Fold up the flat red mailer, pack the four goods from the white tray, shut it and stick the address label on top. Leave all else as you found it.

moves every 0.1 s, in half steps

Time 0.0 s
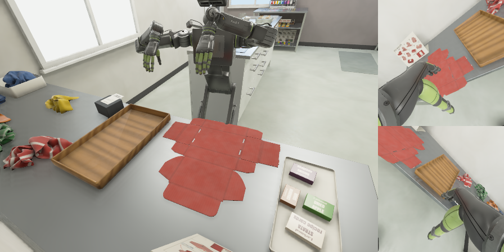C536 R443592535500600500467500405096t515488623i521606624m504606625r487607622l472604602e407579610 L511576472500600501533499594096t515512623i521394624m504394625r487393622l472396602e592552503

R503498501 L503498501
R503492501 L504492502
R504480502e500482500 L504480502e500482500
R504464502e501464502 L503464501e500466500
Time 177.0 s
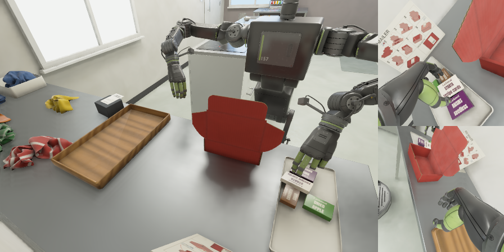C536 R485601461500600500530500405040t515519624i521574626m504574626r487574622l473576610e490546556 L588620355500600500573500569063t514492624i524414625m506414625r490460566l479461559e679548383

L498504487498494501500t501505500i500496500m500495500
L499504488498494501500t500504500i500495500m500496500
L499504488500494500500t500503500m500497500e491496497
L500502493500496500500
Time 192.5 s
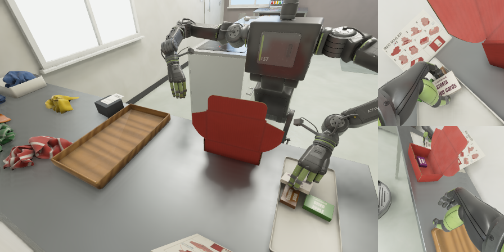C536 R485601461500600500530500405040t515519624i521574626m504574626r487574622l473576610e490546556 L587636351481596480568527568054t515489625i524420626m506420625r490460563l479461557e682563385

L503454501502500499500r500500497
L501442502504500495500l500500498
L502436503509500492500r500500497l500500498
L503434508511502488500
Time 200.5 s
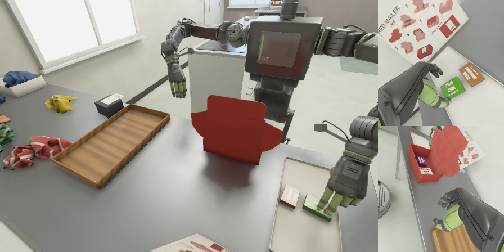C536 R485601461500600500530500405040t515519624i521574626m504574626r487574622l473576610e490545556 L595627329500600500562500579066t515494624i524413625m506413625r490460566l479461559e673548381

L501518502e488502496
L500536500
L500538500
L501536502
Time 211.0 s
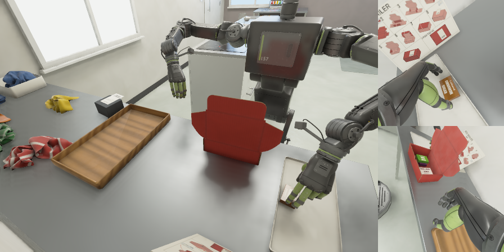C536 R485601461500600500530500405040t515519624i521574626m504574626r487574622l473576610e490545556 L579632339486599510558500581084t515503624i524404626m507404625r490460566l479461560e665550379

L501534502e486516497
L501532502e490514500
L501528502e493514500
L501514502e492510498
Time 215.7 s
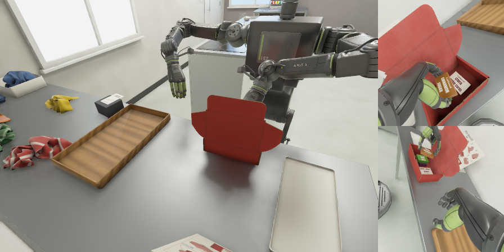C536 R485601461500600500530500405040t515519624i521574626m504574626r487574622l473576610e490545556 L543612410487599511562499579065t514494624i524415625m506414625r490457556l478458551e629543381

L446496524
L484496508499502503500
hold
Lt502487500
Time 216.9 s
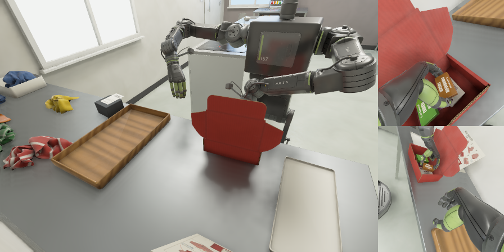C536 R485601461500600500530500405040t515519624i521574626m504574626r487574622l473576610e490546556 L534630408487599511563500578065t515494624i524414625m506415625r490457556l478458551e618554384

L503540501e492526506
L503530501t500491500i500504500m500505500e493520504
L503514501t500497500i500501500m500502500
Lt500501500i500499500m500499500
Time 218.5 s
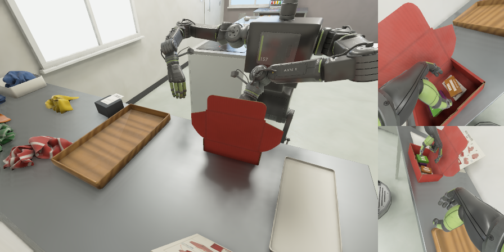C536 R485601461500600500530500405040t515519624i521574626m504574626r487574622l473576610e490546556 L540615410487599510565500576074t515497624i524408625m506408625r490460565l479461559e623546382

L566454501495520496500t500494500i500503500m500503500
L575468493495526496500t500501500i500501500r500500501
L580476489495530496500e586468488
L580480487492532496500t499502500i500501500
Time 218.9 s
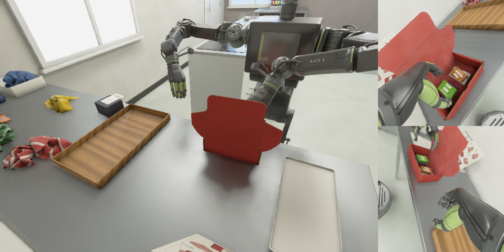C536 R485601461500600500530500405040t515519624i521574626m504574626r487574622l473576610e490546556 L556608408492599508579502561072t515496624i524410625m506410625r490460566l478461559e640538379

L582480486492532496500
L582482486494532494500t500499500
L582480486494534494500i500501500m500501500
L582480486494534494500e601478524
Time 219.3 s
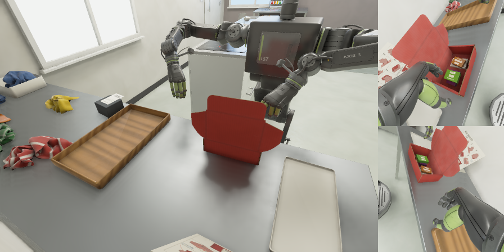C536 R485601461500600500530500405040t515519624i521574626m504574626r487574622l473576610e490546556 L575604404497600504592501539071t515496624i524411625m506410625r490460566l478461559e663534380

L582482486491532494500t500494500i500503500m500503500r500500499l500500499
L578482486492530496500t500499500i500501500m500501500r499500500l501500500
L548488492495520496500m500501500r499500500
L516496499r500500501
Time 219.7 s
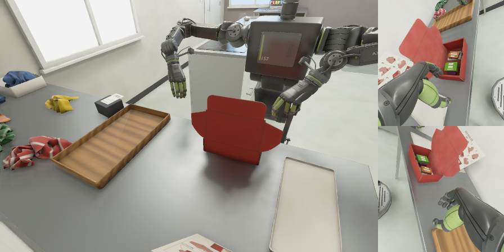C536 R485601461500600500530500405040t515519624i521574626m504574626r487574622l473576610e490546556 L588601402499600500598501522067t515494624i524412625m506412625r489460566l479461559e682532386

hold
L500500500502500499500
hold
hold
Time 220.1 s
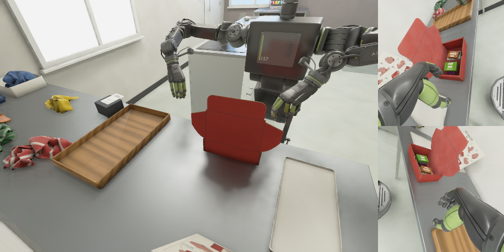C536 R485601461500600500530500405040t515519624i521574626m504574626r487574622l473576610e490546556 L587601402500600500598500522068t515494624i524412625m506412625r490460567l479461560e682532386

hold
hold
hold
R504496499
hold
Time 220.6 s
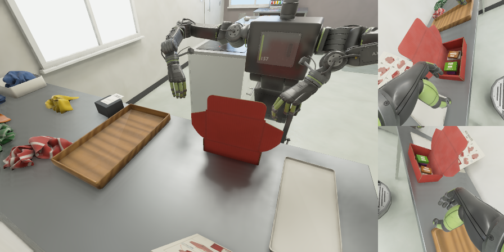C536 R485601461500600500530500405040t515519624i521574626m504574626r487574622l473576610e490546556 L587601402500600500598500522068t515494624i524412625m506412625r490460567l479461560e682532386

hold
hold
B498496503
B492486511
B484473523
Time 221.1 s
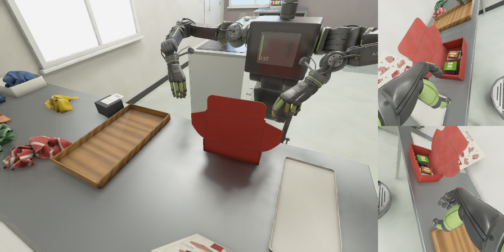C536 R485601460500600500532500405040t515519624i521574626m504574626r487574622l473576610e488546557 L588602403500600501597500523068t515494624i524412625m506412625r490460567l479461560e683532390

L496494512 B478462532
B475456536
B476457534
B479463529
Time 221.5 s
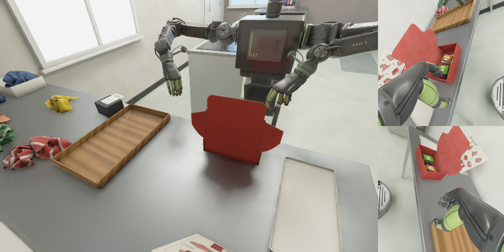C536 R478601468500600499541500409040t515519624i521574626m504574626r487574622l473576610e472545563 L586600422500600500594500533068t515494624i524412625m506412625r490460567l479461560e683532416

B486475521
R509498489 B494490510
hold
hold
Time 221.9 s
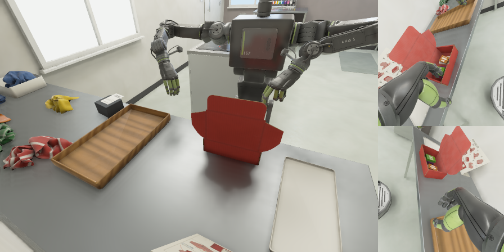C536 R476601469500600500545500411040t515519624i521574626m504574626r487574622l473576610e465546563 L586601427500600500593500537068t515494624i524412625m506412625r490460567l479461560e683533427

hold
R493500507
hold
hold
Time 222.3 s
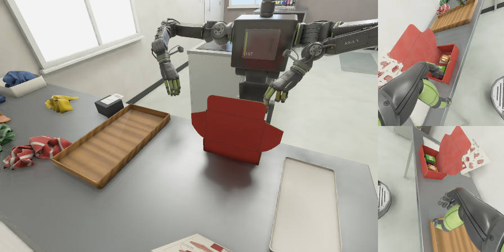C536 R476601468500600500545500410040t515519624i521574626m504574626r487574622l473576610e466546564 L586601426500600500593500537068t515494624i524412625m506412625r490460567l479461560e682532425

hold
hold
hold
L503498501
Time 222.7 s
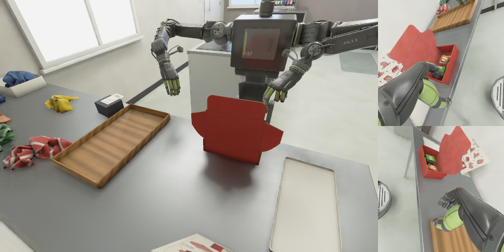C536 R476601468500600500545500411040t515519624i521574626m504574626r487574622l473576610e466546563 L586601426500600500593500537068t515494624i524412625m506412625r490460567l479461560e682532426

Rt500497501i500504501m500501500
Rt500489501i501514501m500509501r501490496l500496499
Rt500478500i502521500m501520501r501473480l504478491
Rt500473498i503527498m502527500r502468459l506465474
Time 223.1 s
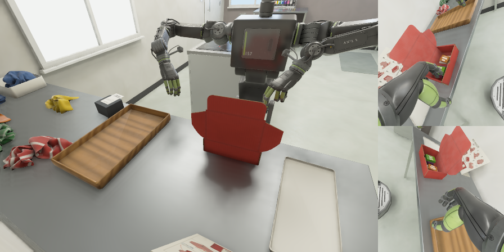C536 R476601469500600500545500411060t515509626i522586627m504583627r488563616l474569608e466546564 L586601426500600500593500537068t515494624i524412625m506412625r490460567l479461560e682532426

Rt501478498m502524499r502478454l505469458
Ri501511498r502491468l502484460
hold
R501498502r500500497l500500494
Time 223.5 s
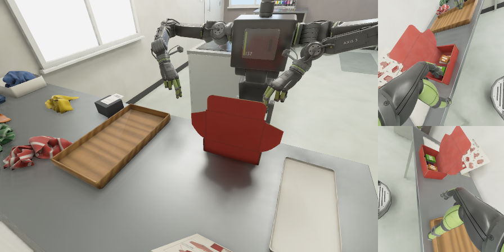C536 R476601469500600500545500411096t516488623i524605624m506606626r490540571l478539563e466546564 L586601426500600500593500537068t515494624i524412625m506412625r490460567l479461560e682532426

R504496499t499502501i500498501m500497500r500501495l501500497 Lt500497500i500503500m500503500
R521484481499508496500t501502501 L494504492506488506500t500494500r500500499
R538472460497516492500t500504501i500495501m500496499 L485508481514476510500t500496500i500504500m500503500
R547466449496518491500t500504501i500499500m500501500 L482510476516472513500t500496500m500502500
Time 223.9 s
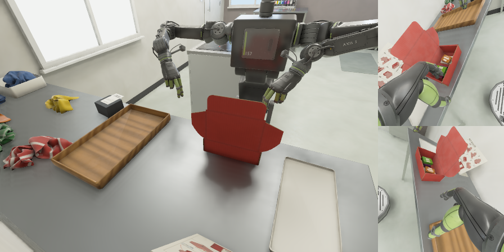C536 R480598464503600499539498408096t516490624i524602626m506603626r490541566l479539560e465550561 L584602424496600505589501545061t515490624i524415625m506415625r490460566l479461559e681534425

R549464447498520489500t499510502i500498500m500498500r500500498l500501499 L482510476516470513500t500491500i500505500m500505500r500500498l500500498
R549464447498520489500t499503500i500501499m500495500r500499500l500501500 L484510477516470513500t500499500i500501500m500501500r500500501l500501500
R549464447496520491500t500504500m500495500 L484510480516470513500t500494500i500504500m500504500r500500499l500500499
R548464450496520491500t500501499m500495500r500500501 L484510480516468513500t500499500i500504500m500503500r500500501l500500501
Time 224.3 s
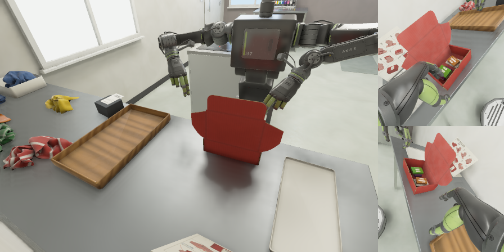C536 R491590452511599496525493403086t515497625i523596627m506599625r490540566l479539559e462563549 L579605419484597516576502565054t515486624i524418625m506417625r490460566l479461559e680539423

R548464450497520488500t500503500i501499498m500495500 L484510480516468513500t500497500i500502500m500502500
R550464449497520488500t500503500i501497498 L483510478516470513500t500491499i500505500m500505499r500500498l500500499
R548466450496518491500t500505500i500498499m500495500 L481510479516470513500t500496500i500505500m500505500r500500501l500500501e489518491
R548466450496518491500i500510499m500495500 L482512481516470513500t500497500r500500501e489516491
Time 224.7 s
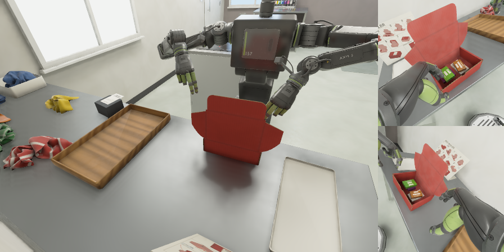C536 R501583441519598491510489401078t515500625i524593626m506594625r490540566l479540560e462570533 L574607415470593523559499581041t515479624i524424625m506423625r490460565l478461559e678543421

R548464450498520489500t500503500i500501500m500498500 L482514481515472512500t500498501i500505500m500504501
R548464450498520489500t500508501i500493500m500496500r500500498l500500498 L479520487514476510500t500497500i500505500m500505500
R548466450495520489500t500504500i500492499m500495500r499500500l500499500 L475530495511480509500t500496500i500505500m500505500
R550466452495520489500i500492499r500500501 L472544505507486507500t500496500i500504500m500505500
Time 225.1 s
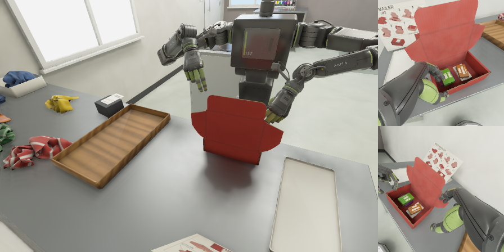C536 R512575429526596486494487401068t515507625i524591626m506589625r490540565l479539559e465572515 L569612412458587526543494590033t515477624i524430625m506428625r490460566l478461560e674549418

R548466453496520491500t500501499i500491499m500495500r500500501 L470556513t500496499m500502499r500500499l501500499
R547466451496520491500t500502500i500495500m501495500 L480538513t500499500m500502500
R543468449498518489500t500504500i500495500m501495500 L494512506498498501500t500495499i500503499m500503499
R537470448499516491500t500504500i500495500m500495500 Lt500501500i500501500m500501500
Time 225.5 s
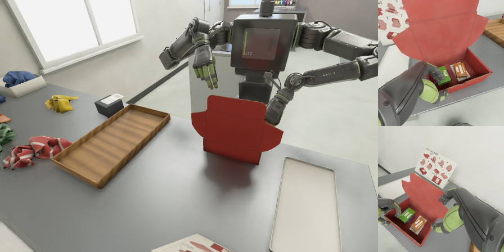C536 R522568418531593480479487403060t515509625i524584625m507583625r490540566l479539560e471571498 L564621413456586525540493591027t515473624i524432625m506432625r490460566l479461559e669556416

R530472444497516492500t500504500m500495500 L502496503500500500500l500500501
R517478440498516494500t500504500i500495500m500495500 L501496502r500500501
R506482438501514494500t500504500i500495500m500495500 Li500499500
R502488438501512494500t500504500i500495500m500495500
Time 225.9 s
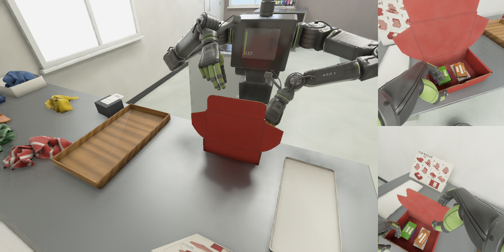C536 R527563404534591477467489406049t515514625i524578625m506577625r490540566l479539560e478568486 L564621413456586525540493591027t515474624i524433625m506432625r490460566l479461560e669556416

R504496442499510496500t500504500i500495500m500495500e526484463
R508510451501508497500t500504500i500496500
R510524462502506496500t500504500
R508518480501504497500t500501500i501500500
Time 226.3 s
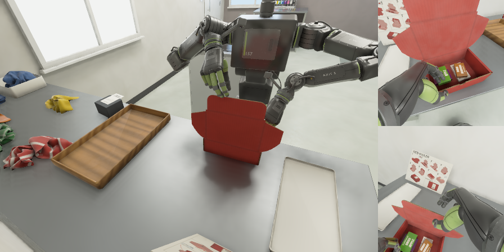C536 R528566392535591477461492408039t515518625i524572625m506572625r490540566l479539560e483567479 L564621413456586525540493591028t515474624i524432625m506432625r490460567l479461560e669556416

R504506495t500506499i500497500m500497499r500500499l500501499
Rt499503500i500499500m499500500r500500499l500501500
Rt500505499i499497499m500498499
Rt499500500i500501500m500501500r500500501
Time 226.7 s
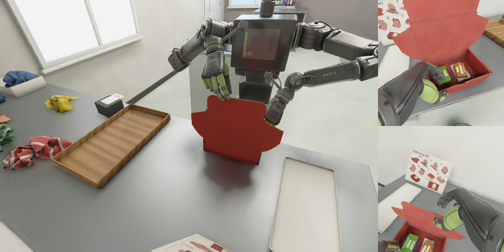C536 R529567391536590476460491409032t515523624i523570625m506571625r490540565l478540559e484567479 L564621413456586525540493591028t515474624i524432625m506432625r490460567l479461560e669556416

Rt500499500
hold
R495498503 L498498501
Le493494497
hold
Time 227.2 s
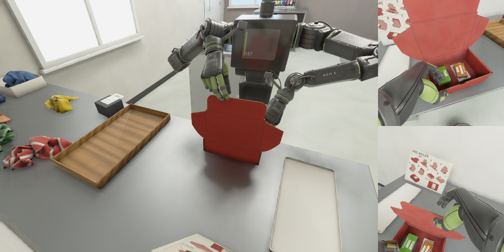C536 R528567391536590476460491409035t515522624i524571625m506571625r490540566l478540560e484567479 L564621413456586525540493591028t515474624i524432625m506432625r490460567l479461560e669556416

hold
hold
R507512503t500502500i500499500 L494512509t500499500i500501500r500500499
R511528502t501507499i500497500m500498500r500500498l501500499 L488528515t500494499i499503499m500502499r500500498l500500498
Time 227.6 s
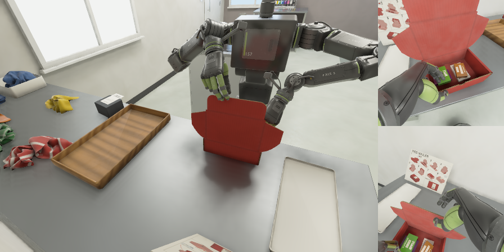C536 R529568391535590476460491409035t515522624i524571625m506571625r490540566l478540560e484568479 L564622414456586525540493591028t515474624i524432625m506432625r490460566l479461560e668557416

R511536502498500501500t500503500i500498500m500499500r500500499l501499500 L484534516t500497500i500501500m500501500r500500499l500500499
R510532500t501510498i499495499m500495499r500500498l501500498 L486528515t501491498i499504499m500504499r500500498l500500498
R506518501t499498501i500501500m500500501r500500501l500500501 L491516511t500503501i500498501m500498501r500500501l500500501
R502504503 L497506507t500496499i500502500m500501500r500499500l501500500
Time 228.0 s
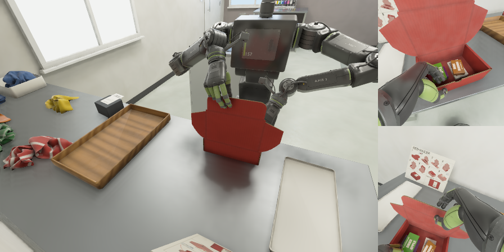C536 R530574391535590475460491409024t516529623i523567625m506568624r490540565l479539558e484572480 L561627416457587525540494591019t516468623i523435625m506434624r490460565l479461558e664562415

Rt499494501m500502501 Lt499505501i501498500m500499501r500500501l500500502
Rt500504500i500496500m500495500 Lt500498501i501504500m500504501r500500501l500500501
Li500504500
Rt500505500m500494500 Lt500497500i500503500m500505500
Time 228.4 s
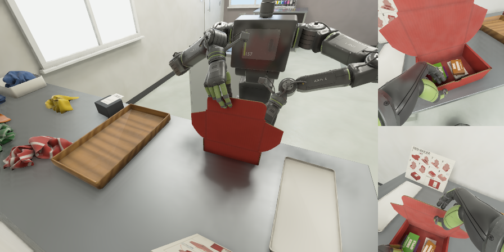C536 R531574391535590475460490409023t515528624i524567625m506566625r490540566l479539560e484572480 L561627416457587524540494591019t515469624i524436625m506436626r490460566l479461560e664562415

Rt500504500i500496500m500495500 Lt500495500i500505500m500506500
Rt500503500i500496500m500495500 Lt500495500m500506500
Rt500503500i500496500m500494500 Li500504500m500505500
Rt500504500i500496500m500494500 Lt500496500i500505500m500506500
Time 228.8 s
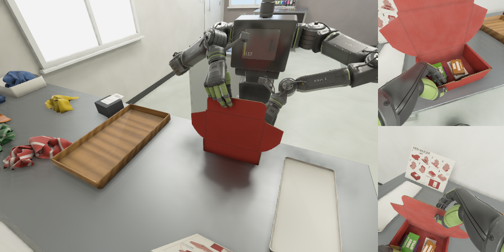C536 R531574391535590475460491409014t515532624i523562625m506560626r490540566l479539560e484572480 L561627416457587524540494592008t515464625i524441625m506442626r490460566l479461560e664562415

Rt500504500i500496500m500494500 Lt500495500i500505500m500506500
Rt500504500i500496500m500494500 Lt499500500i500505500m500506500
Rt500504500i500496500m500494500 Li500505500
Rt500504500i500496500 Lt500494498i499501499m500502498
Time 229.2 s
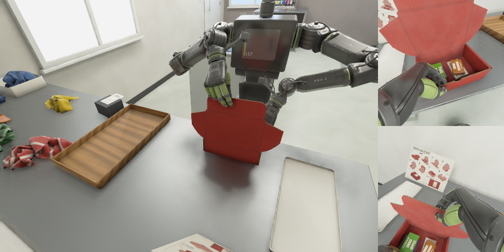C536 R531574391535590475460491409004t515536624i524558625m506553626r490540566l479539560e484572480 L561627416457587524540494592002t515464625i524447625m506447626r490460566l479461560e664562415

Rt500504500i500495500m500499499 Lt501486495i498504498m499505496r500500498l500499498
Rt500499500i500495500 Lt502479493i498506497m499509495r500500497l501500497
Rt500501499m500498499 Lt502479492i498507497m499510495l501500497
Rt500509497i499498499m499494498r500500499l500500499 Lr500500497l501500497
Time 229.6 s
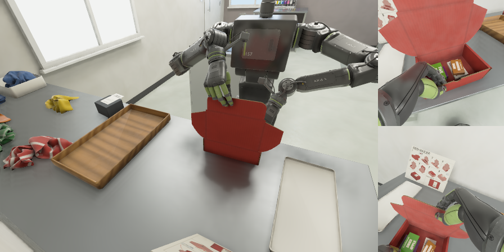C536 R530574391535590475460491409001t515537625i524553626m506553626r490540566l479539560e484572480 L561628416457587524540494591000t515461624i523448625m506448625r490460564l479461557e664562415

Rt501517494i498496497m499491496r500500497l500500497 Lr500500497
R499500503497500499500t502522492i498493496m499489495l501500497 Ll500500498
R502502506485500506500r500500497 Lr500500497l500500498
R504502509472500512500t502519492m499489494r500500497l501501498
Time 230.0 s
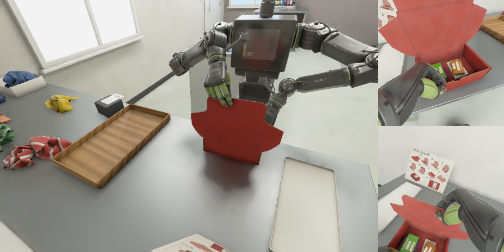C536 R531574391533590471460485409000t515540624i523553625m507552626r490540563l479539557e484574481 L561628416457587525540494591000t515461624i522448624m506448625r491460561l479461555e664562415

R505506511467500515500l501500498 Lr499500497l500499498
R504508509467500515500t501518493i498492497r500500497l500500498
R503512508467498515500i498491496r500500497l500500498
R502518506467498515500 Lr500499499l500499498
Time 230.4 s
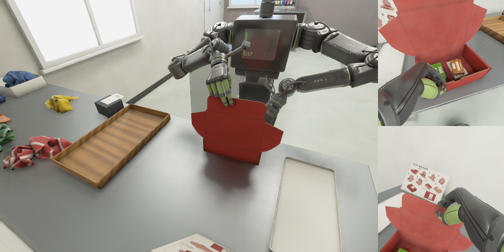C536 R531575392524582449464458417000t516541624i523555625m506552626r490540560l479540555e481581488 L561628416457587525540494591000t515461624i522448624m506448625r490460558l479460553e664562415

R502522503468500514500i498489496r500501497l500501498
R502528503468500514500
R501534502468500514500 Lt501481493r500499499l500499499
R501540497468500514500t501517493i498489496r500501498l500501498e513552537
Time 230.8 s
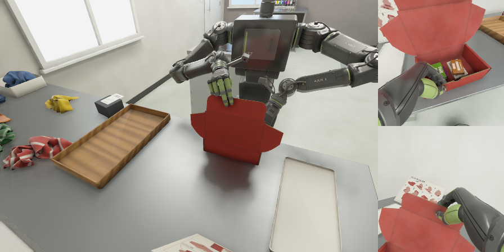C536 R531575392515568429470434431000t517542623i524556626m506552626r490541558l479541553e481590495 L561628416456587525540494591000t515460624i523448625m506447625r490459557l479459551e664562415

R500548493468500514500
R499552491468500514500 Li499507497r499498499
R499552491469500511500r499501499
R499548488469498511500
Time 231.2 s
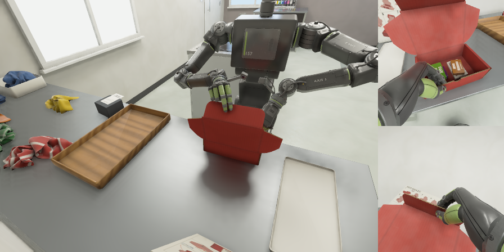C536 R530581390508549413478416450000t516542623i524555626m506555627r490542556l478542551e487602502 L561628416456587525540494591000t514461624i523448624m506448625r490458556l478458550e664562415

R498548487469498511500
R500548486470498513500t502517493i498492497
R499550484476500511500
R498554482481500508500e561540507
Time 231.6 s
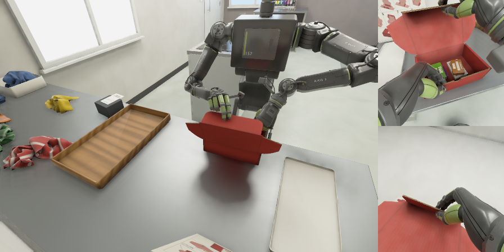C536 R528589387504529404487405471000t515541624i524554625m506555627r490543556l478542551e501616508 L561628416457587525540494591000t514461624i523448624m506448625r490457556l478458550e664562415

R501542487489498505500t502512495i499496498m499491496e536520503
R508512504504498499500t501502499i500499500m500497499e528518510
R513488520514498493500t501499500i500501500m500499500e512510514
R515472526516498492500t501498500i500503500m500501499e476490507 Lt501481492i499505498
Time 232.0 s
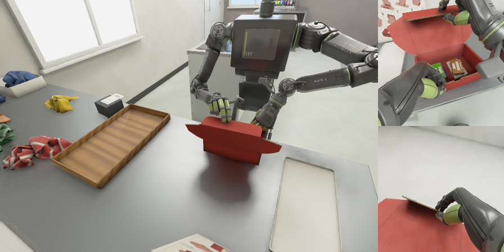C536 R528591387504528404487405472002t515539624i524555626m506557627r490543556l478542551e506620510 L561628416456587525540494591000t514461624i523448624m506448625r490457556l478458550e664562415

R512466525517500493500t501500500i500501500m500499500
R513470523517500493500t500498500i500502500m500501499
R509476520517500493500t500496500i500505500m500505499r500499502l500499501 Lt501485494i499505498m500508496
R507478517515500494500t500493500i500508499m500508498r500499504l501498503 Lt500494498i500502499m500503498
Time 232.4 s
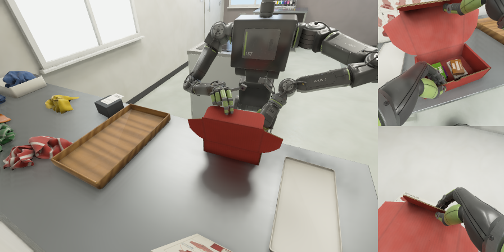C536 R531585392506539408483410461006t515537624i524558626m506559626r490542556l478542551e496613509 L561628416456587525540494591000t514461624i523448624m506448625r490457556l478458550e664562415

R506480515513500494500t500495500m500505498r501497505l501497504 Lt500501500i500499500m500499500
R507480517511500495500t500493500i500506500m500505499r500499506l501499505 Lt500503500i500497500m500497500
R505478518511500495500t500493500m500503500r500499503 Lt500501500i500499500m499499500
R502476525511500495500t500493501i500504501m500504501r500500502l501499503e471472493 Lt500502500i500498500m500498500
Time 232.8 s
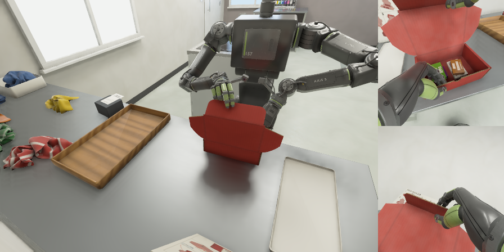C536 R533581396508547412479415452022t515530624i524566625m506566625r490540562l479539556e491608507 L561628416457587525540494591003t514463624i523446624m506445625r490457556l478458550e664562415

R498474533513500494500t500494500i500504500m500504500r500500502l500500502 Lt500504500i500495500m499494500
R497470536513500494500t500495500i500504500m500504500l500500502 Lt500508500i500491501m500490500r500501502l500501503
R494470538513500494500i500503500r500500502 L504498502t500504500i500495501m500494500r500502506l500502504
R470478545518504490500r500500502 L517472493t501507500i500492501m501493500r500501505l501503509
